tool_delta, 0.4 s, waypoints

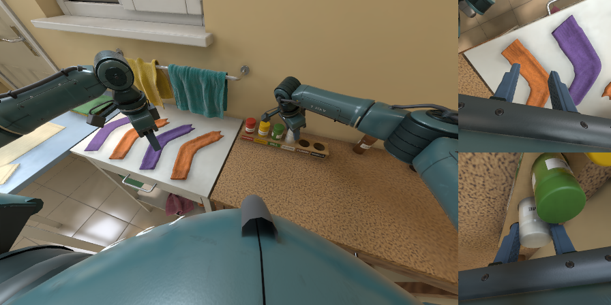R 258 419 458, 40 91 11, -26 0 96, 41. L -233 339 330, 0 100 0, -60 0 80, 43. Base. Camera 1273, 0 76 65, 100 0 0

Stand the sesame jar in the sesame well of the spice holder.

R500500500500500500512 L500500500 B500500500
